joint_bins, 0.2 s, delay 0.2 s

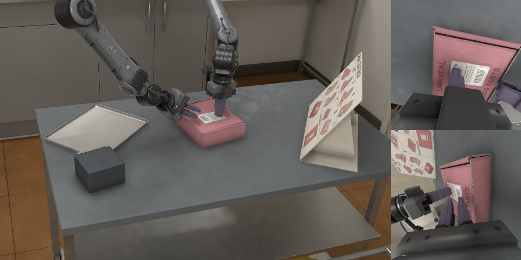R joints 14 32 -75 64 3 20 -62, 370 -93 96, 44 74 -50, -26 -43 -86, 13. L joints 28 -7 -49 34 -29 -54 40, 423 -5 72, 0 0 -100, -52 -85 0, 0. Torso joints 739. Base. Camera 1102 -1575 1006, -38 77 -51, 88 47 6

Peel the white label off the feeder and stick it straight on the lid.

123 144 129 144 130 128 129 36 124 127 127 140 126 119 134 54 128 128 128 128
